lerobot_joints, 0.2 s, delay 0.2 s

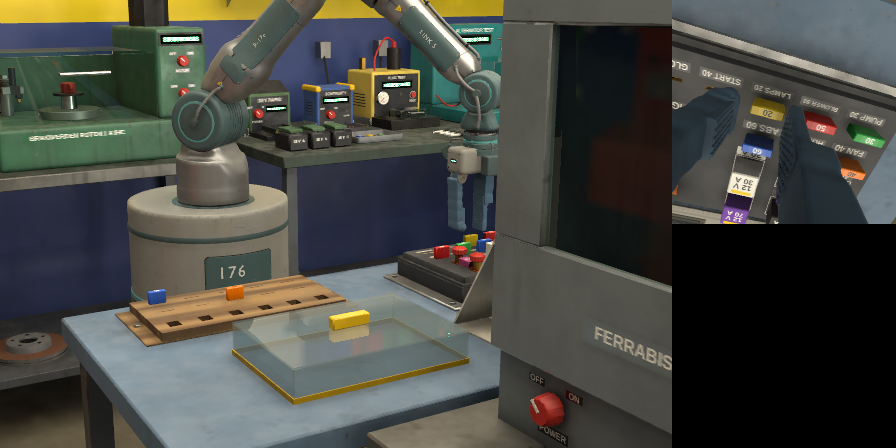R joints -39 36 98 0 46 40, 473 358 88, 0 -1 -100, 1 100 -1, 36. Torso joints 222. Base. Camera 1811 -702 499, -85 48 -24, 49 87 0
{"j1.pos": -39.0, "j2.pos": 35.8, "j3.pos": 98.0, "j4.pos": -0.3, "j5.pos": 46.3, "j6.pos": 39.6, "grip.pos": 40, "t1.pos": 222.3, "forward.pos": 0.0, "left.pos": 0.0, "turn_left.pos": 0.0}

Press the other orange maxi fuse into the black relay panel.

{"j1.pos": -31.6, "j2.pos": 27.9, "j3.pos": 107.7, "j4.pos": -0.3, "j5.pos": 44.7, "j6.pos": 32.2, "grip.pos": 40, "t1.pos": 222.3, "forward.pos": -0.1, "left.pos": 0.0, "turn_left.pos": 0.0}
